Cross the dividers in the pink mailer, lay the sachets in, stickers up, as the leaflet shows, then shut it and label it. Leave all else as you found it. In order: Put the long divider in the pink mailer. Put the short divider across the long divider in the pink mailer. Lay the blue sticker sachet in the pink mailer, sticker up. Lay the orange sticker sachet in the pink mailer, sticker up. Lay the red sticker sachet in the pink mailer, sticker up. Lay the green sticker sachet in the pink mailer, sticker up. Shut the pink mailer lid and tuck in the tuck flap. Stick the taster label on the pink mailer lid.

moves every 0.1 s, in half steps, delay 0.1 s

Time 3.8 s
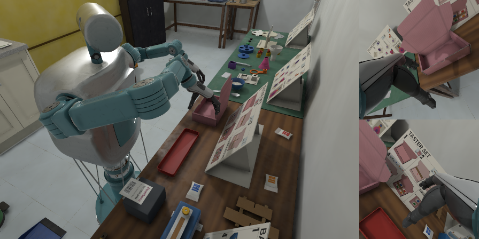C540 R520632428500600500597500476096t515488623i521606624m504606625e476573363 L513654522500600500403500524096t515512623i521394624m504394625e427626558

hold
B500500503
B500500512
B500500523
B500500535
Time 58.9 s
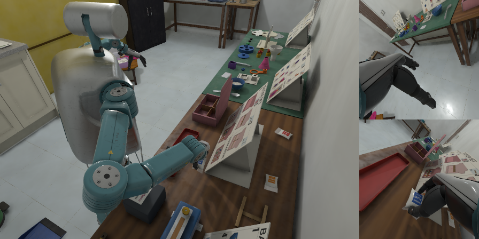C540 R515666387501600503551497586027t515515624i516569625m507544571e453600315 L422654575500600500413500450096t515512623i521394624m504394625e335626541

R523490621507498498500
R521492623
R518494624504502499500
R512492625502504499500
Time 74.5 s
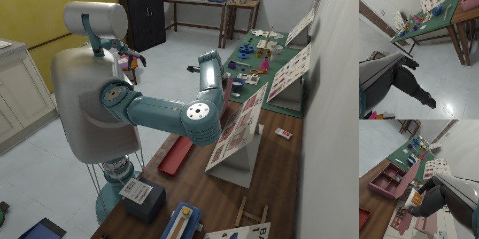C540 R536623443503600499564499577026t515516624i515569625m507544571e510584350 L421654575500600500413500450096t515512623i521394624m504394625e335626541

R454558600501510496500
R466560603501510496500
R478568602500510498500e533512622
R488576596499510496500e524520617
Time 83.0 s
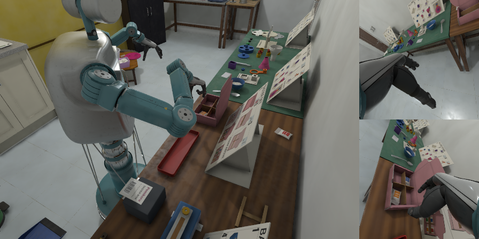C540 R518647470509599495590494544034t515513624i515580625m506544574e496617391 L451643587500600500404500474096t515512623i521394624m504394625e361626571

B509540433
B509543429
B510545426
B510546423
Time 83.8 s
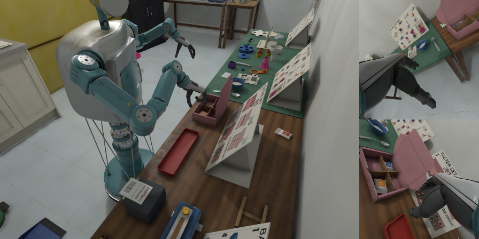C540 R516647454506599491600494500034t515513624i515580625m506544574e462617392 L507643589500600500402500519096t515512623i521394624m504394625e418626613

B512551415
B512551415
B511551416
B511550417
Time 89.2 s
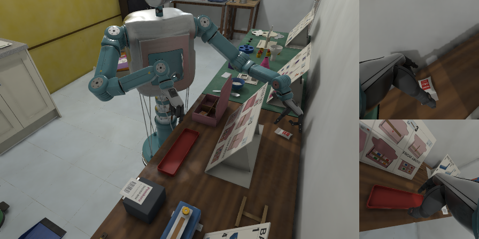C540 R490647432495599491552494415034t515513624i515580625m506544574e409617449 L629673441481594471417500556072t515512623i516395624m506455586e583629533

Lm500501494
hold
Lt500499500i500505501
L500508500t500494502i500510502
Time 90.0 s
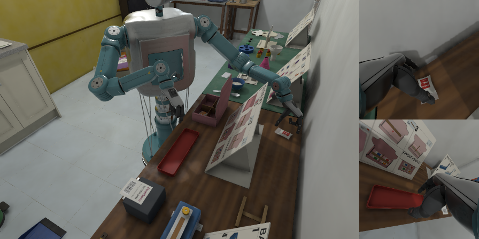C540 R490647432495599491552494415034t515513624i515580625m506544574e409617449 L630676441480594472417500556057t515504625i515406626m506457574e582629532

L500528502t500498500i500502500m500500501
L500524502t500482501i501519500m500500497
L500522500t500500499i500498500m500501500
L500516500t500504499m500500501
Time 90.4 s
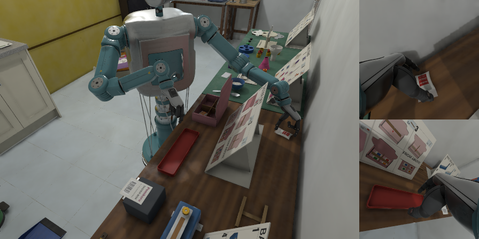C540 R490647432495599491552494415034t515513624i515580625m506544574e409617449 L630682442480594472417500556048t515497626i515413626m506456574e581630531

L500510498m500500502
L500506500
hold
Lt500502500
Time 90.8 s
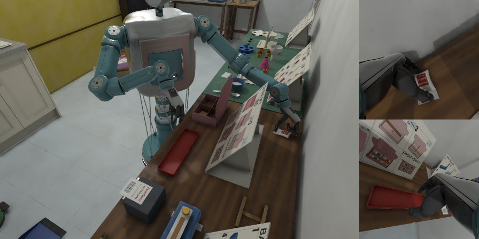C540 R490647432495599491552494415034t515513624i515580625m506544574e409617449 L630685442480594472417500556055t515500625i515405626m506456574e580631530

hold
hold
Lt500499500
Lt500493500i500506500
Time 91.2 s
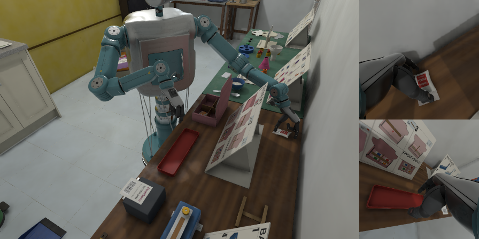C540 R490647432495599491552494415034t515513624i515580625m506544574e409617449 L630685442480594472417500556056t515502625i515405626m506456574e580631530

Lt500489500i500510500
Lt500489500i500510500
L500502500t499490500i500510500
Lt499490500i500510500
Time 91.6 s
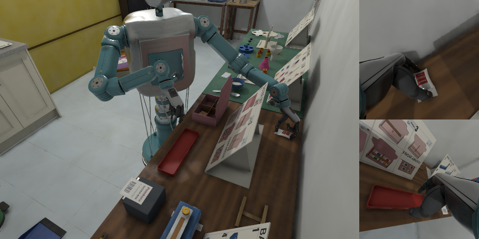C540 R490647432495599491552494415034t515513624i515580625m506544574e409617449 L630685442480594472417500556043t516494625i515414626m506456574e580631530

Lt499490500i500510500
Li500512500
Lt500503499i500513499
Li500514499
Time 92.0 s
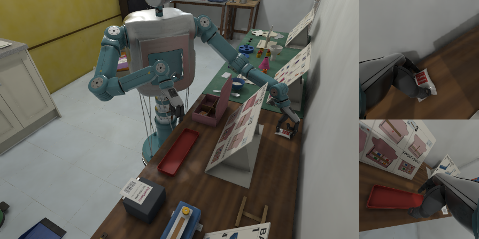C540 R490647432495599491552494415034t515513624i515580625m506544574e409617449 L630685442480594472417500556033t516488625i515424626m506456574e580631530

Lt499497500i500505499m500500499
Lt499493500m500500498
Li501501499m500500497
hold
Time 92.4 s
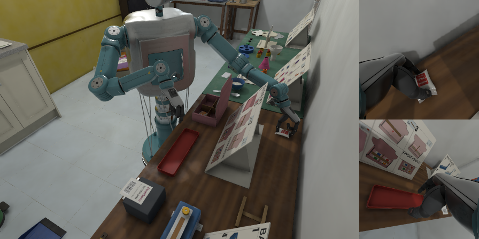C540 R490647432495599491552494415034t515513624i515580625m506544574e409617449 L630685442480594472417500556032t516490625i515431625m506456573e580631530

Lm500500498
Li500502500
hold
hold
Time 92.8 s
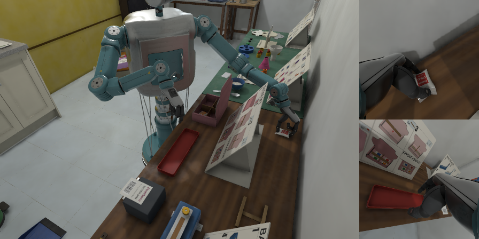C540 R490647432495599491552494415034t515513624i515580625m506544574e409617449 L630685442480594472417499556030t516488624i516430625m506456571e580631530

hold
hold
L500480500t500496500
L500454500500502500500
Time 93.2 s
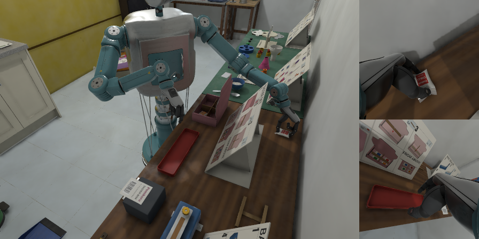C540 R490647432495599491552494415034t515513624i515580625m506544574e409617449 L629685442480594472417499556030t515488624i515430626m506456571e580631530

L500424498498508500500t500496500
L499404498498516500500i500503500
L496386499498522500500
L490378499498526500500i500504499
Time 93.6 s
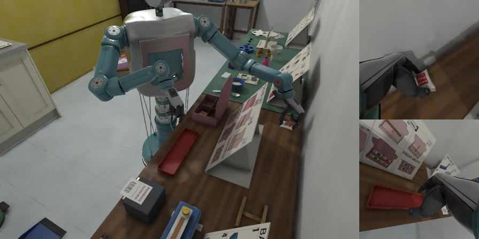C540 R490647432495599491552494415034t515513624i515580625m506544574e409617449 L629668442479594473422500563029t515487625i515430626m506456571e584628533

L480376497498528500500t500495500
L470376495498528500500i500504499
L459380492497532497500
L447384489498540493500
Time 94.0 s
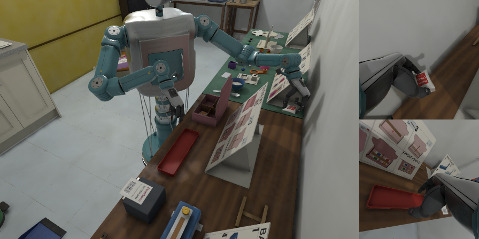C540 R490647432495599491552494415034t515513624i515580625m506544574e409617449 L624642441475594476436503577028t515486625i515431625m506456571e589620533

L436392484496544491500
L424400483497546489500
L411410486497546487500
L403420494497546487500
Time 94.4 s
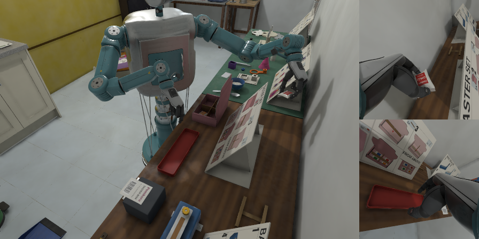C540 R490647432495599491552495415034t515513624i515580625m506544574e409617449 L610620438475595481463509593027t515486625i515431625m506456571e591612529

L393434506495544486500e501486488
L386448517495542486500e501494496
L382462528497540487500
L378472533497538487500
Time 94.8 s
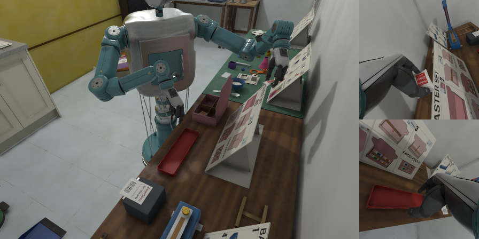C540 R490647432495599491552495415034t515513624i515580625m506544574e409617449 L588607440481597486495514599027t515486625i515431625m506456571e591609526

L379484540497536487500
L379492546497532489500
L381504548499528489500
L382514551499526487500
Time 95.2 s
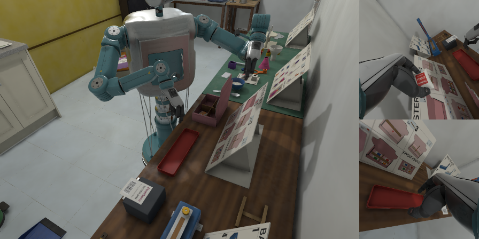C540 R490647432495599491552495415034t515513624i515580625m506544574e409617449 L563604449488598487521516597027t515486625i515431625m506456571e590611525

L386530550499522487500
L391546547499518489500
L403568542500512492500
L419588535502508492500
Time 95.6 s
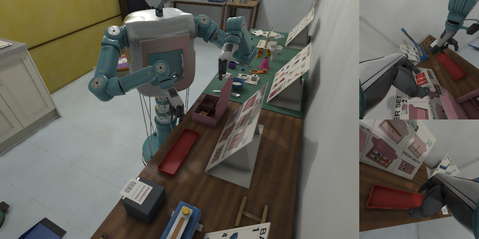C540 R490647432495599491552495415034t515513624i515580625m506544574e409617449 L540611459496599486536514592027t515486625i515431625m506456571e587616524

L441606529502502492500
L464618522501494494500
L485622519502484499500
L501622519504478501500
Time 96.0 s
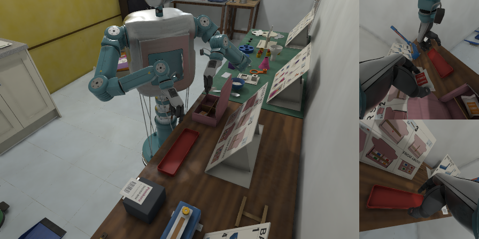C540 R490647432495599491552495415034t515513624i515580625m506544574e409617449 L529634464501599488535511593027t515485625i515431625m506456571e583627530

L522614526504476501500
L541602535502474500500
L551582542502476500500
L551564544502480500500
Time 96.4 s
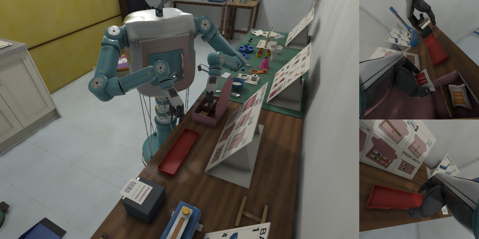C540 R490647432495599491552494415034t515513624i515580625m506544574e409617449 L535657471502600491518509598027t515485625i515431625m506456571e582636548

L534554529500486500500
L516550512500492500500
L503534503
hold
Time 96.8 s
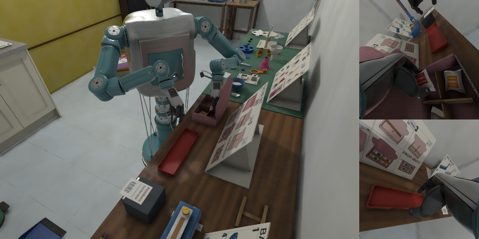C540 R490647432495599491552494415034t515513624i515580625m506544574e409617449 L541668476503600491509508599027t515485625i515431625m506456571e584636562

hold
hold
hold
L500510500
L500522498
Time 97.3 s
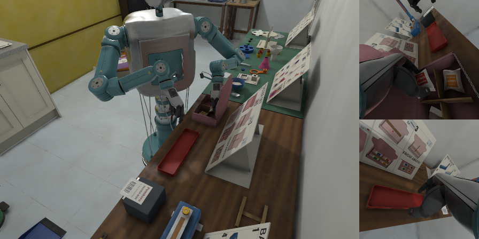C540 R490647432495599491552494415034t515513624i515580625m506544574e409617449 L541668476503600491509508599027t515485625i515431625m506456571e583636563

L500532498
L500536498
L500536498
L501532496
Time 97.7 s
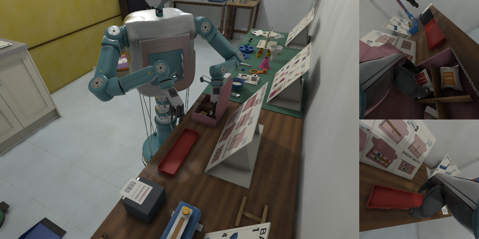C540 R490647432495599491552494415034t515513624i515580625m506544574e409617449 L541675475503600492509508599027t515485625i515431625m506456571e582638564

L500530498
L500526498
L500520498
L500516498
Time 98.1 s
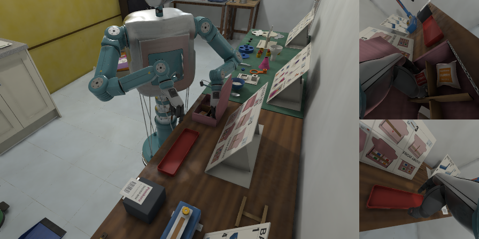C540 R490647432495599491552494415034t515513624i515580625m506544574e409617449 L541681475503600491509508599027t515485625i515431625m506456571e580639565

hold
L500504500
hold
hold
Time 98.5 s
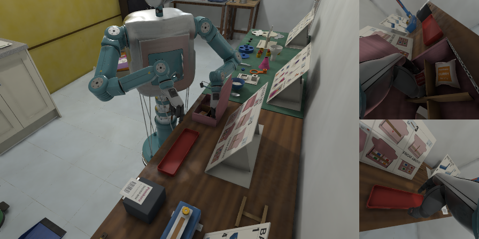C540 R490647432495599491552494415034t515513624i515580625m506544574e409617449 L541683475503600491509508599027t515485625i515431625m506456571e580640566

hold
hold
Lt500498500i500499500m500500501
Lt500500499i500493500m500500502
L500500498t500501500i500489500
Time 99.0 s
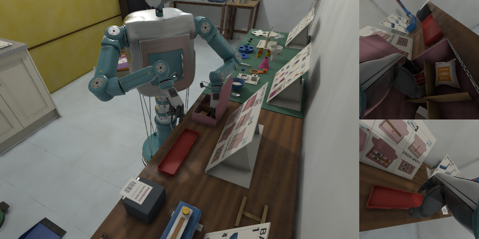C540 R490647432495599491552494415034t515513624i515580625m506544574e409617449 L541683475503600491509508599027t515485625i515430625m506456571e580640566

Lt501502500i500491500m500500502
Li500494500m500500502
Li500498500
hold
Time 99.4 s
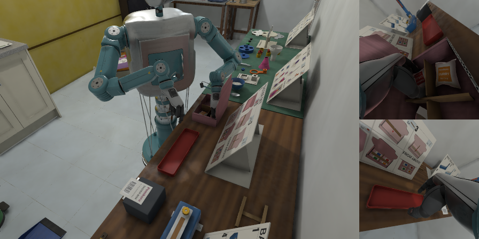C540 R490647432495599491552494415034t515513624i515580625m506544574e409617449 L541683474503600491509508599034t515487625i515419625m506456574e580640565

Li500501500
L498498500
Lt500499500
L500496500
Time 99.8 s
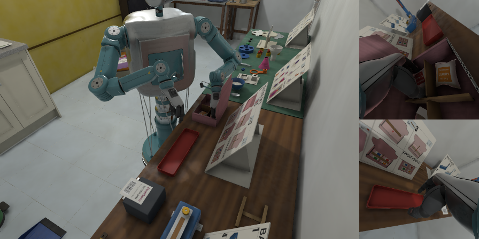C540 R490647432495599491552494415034t515513624i515580625m506544574e409617449 L541683474503600491509508599035t515487625i515419625m506456574e579640565

L500494500
hold
hold
L500496500
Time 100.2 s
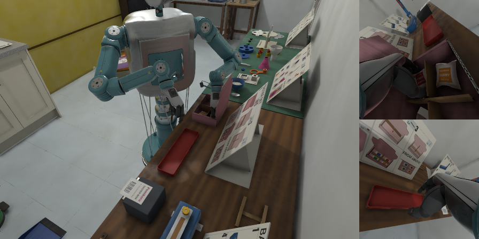C540 R490647432495599491552494415034t515513624i515580625m506544574e409617449 L541682474503600491509508599034t515487625i515419625m506456574e580640565

L500480502
L499458504
L499432506500502500500
L494412507500506498500
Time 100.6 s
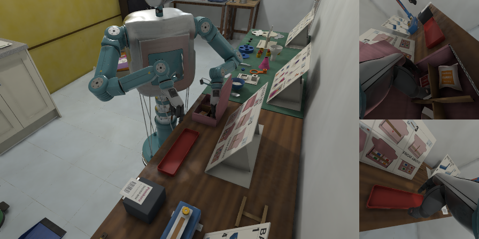C540 R490647432495599491552494415034t515513624i515580625m506544574e409617449 L541676475503600491509509599034t515487625i515419625m506456574e581639565

L483398502503520497500
L470390495503534495500
L467386492505542495500
L470386495506546493500
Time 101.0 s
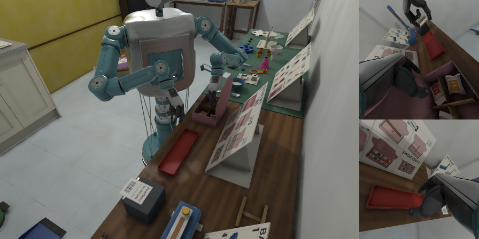C540 R490647432495599491552494415034t515513624i515580625m506544574e409617449 L537654475505600492526507596034t515487625i515420625m506456574e586633556

L493384504506548493500
L517384513507550496500
L545392519509550498500
L565404520509552498500
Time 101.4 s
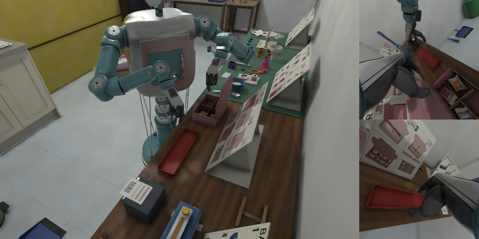C540 R490647432495599491552494415034t515513624i515580625m506544574e409617449 L537630476507600494558501582034t515487625i515420625m506456574e591622542

L587430516507552498500e522454512
L605458508506552500500e515472514
L618490505506552500500
L620516507508552500500e512480519
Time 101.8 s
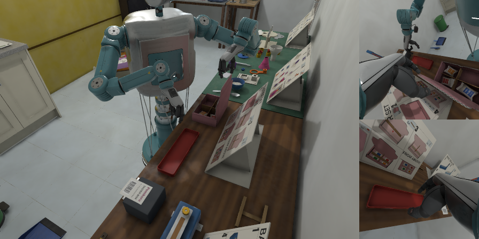C540 R490647432495599491552494415034t515513624i515580625m506544574e409617449 L556618480506600496584497555034t515487625i515420625m506456574e596612543

L613538520506552500500e513476530
L603554534506550501500e514474541
L592570538506546501500e510480533
L580584535504544501500e505490522
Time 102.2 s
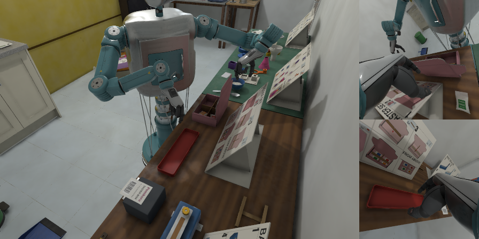C540 R490647432495599491552494415034t515513624i515580625m506544574e409617449 L578626485504600499598496521034t515487625i515420625m506456574e599607550

L564600526504544501500e499508506
L547610520504542501500e497512495
L530614512501538502500e493520486
L519610507501534502500
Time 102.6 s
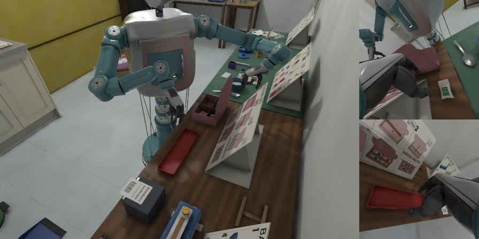C540 R490647432495599491552495415034t515513624i515580625m506544574e409617449 L590647490502600500599498490034t515487625i515420625m506456574e599607552

L511600505501528502500
L506588501500522502500
L502572500498512500500
L500556500
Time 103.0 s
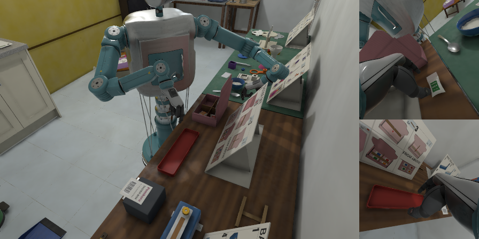C540 R490647432495599491552494415034t515513624i515580625m506544574e409617449 L592668491499600500596501471034t515487625i515420625m506456574e596614547

L500530500500502498500
L500510500
hold
L500500500
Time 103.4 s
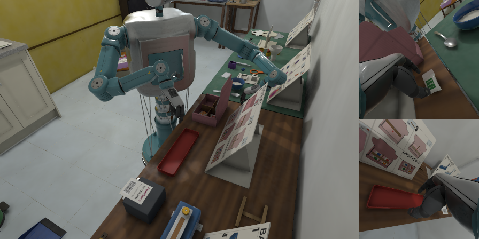C540 R490647432495599491552494415034t515513624i515580625m506544574e409617449 L592673491500600500595500470034t515487625i515420625m506456574e595617546

hold
L500502500t500506500i500494500
L500506502t500512500i500489500
L501510502t500514500i500486500
L501512502
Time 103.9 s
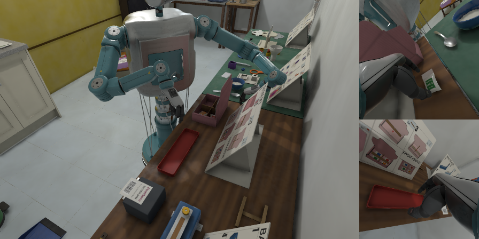C540 R490647432495599491552494415034t515513624i515580625m506544574e409617449 L592674491500600500595500470045t515494625i515412626m506456574e595617546

L501514502
L501516504
L501516504
L501516502
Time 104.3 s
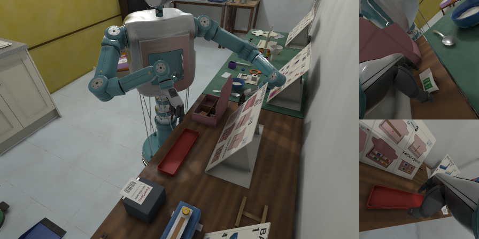C540 R490647432495599491552494415034t515513624i515580625m506544574e409617449 L592677492500600500595500470056t515501625i515405626m506456574e594618546

L501518502
L501522502
L500524500
L500522500
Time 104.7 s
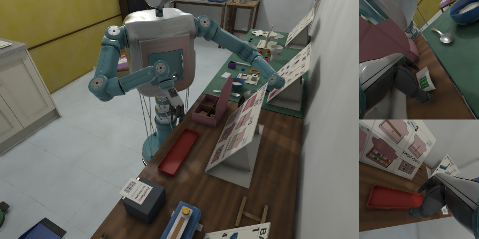C540 R490647432495599491552494415034t515513624i515580625m506544574e409617449 L593681493500600500596500470056t515501625i515405626m506456574e594619546

L500516500
L500512500
hold
hold
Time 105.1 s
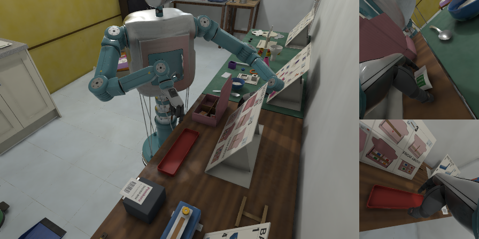C540 R490647432495599491552494415034t515513624i515580625m506544574e409617449 L593684493500600500595500470056t515501625i515405625m506456574e593621545

hold
Lt500495500i500505500
Lt500489500i500511500
Lt500489500i500511500
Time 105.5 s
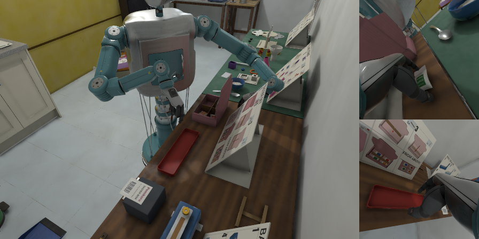C540 R490647432495599491552494415034t515513624i515580625m506544574e409617449 L593684493500600500595500470052t515499625i515407626m506456574e593621545

Lt500489500i500511500
Lt500490500i500511500
Lt500490500i500512500
Lt500491500i500512500
